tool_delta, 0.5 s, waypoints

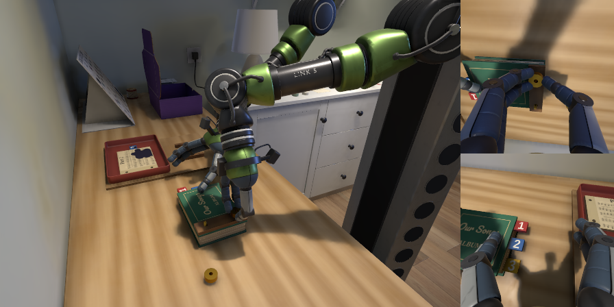R -101 371 586, -68 56 -47, -62 -9 78, 120, tips 0 -69 146, 12 68 147, -12 68 147. L 19 365 434, -2 100 8, 37 8 -93, 12, tips 0 15 144, 12 -14 146, -12 -13 146. Base. Camera 423, 1 47 88, 100 -2 0

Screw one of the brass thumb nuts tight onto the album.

R490499503497498495497t500503501i500500500m500500500 L498499500498509640488t500485494i500513495m500514494
